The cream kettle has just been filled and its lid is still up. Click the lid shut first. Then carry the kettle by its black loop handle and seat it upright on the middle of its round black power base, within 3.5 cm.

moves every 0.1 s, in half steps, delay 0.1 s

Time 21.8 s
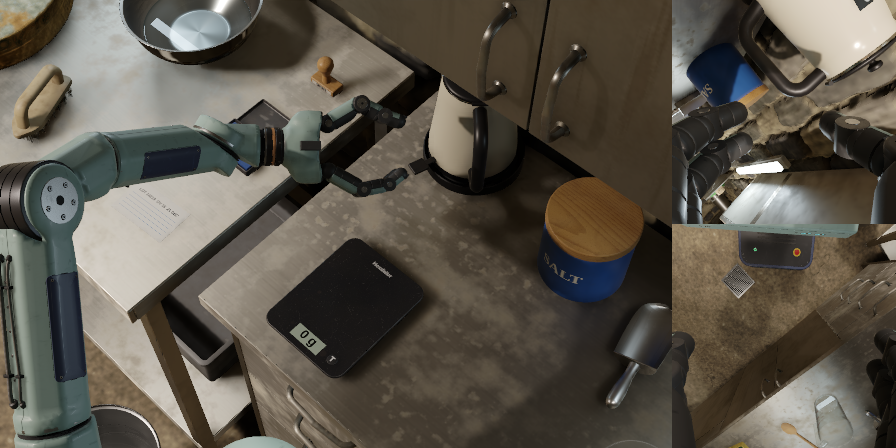C556 R475766320500600500499500600152t500408677i515590678m485590678e426726252 L507823503598519509503444583062t500543677i515459678m485459678e392760439

done
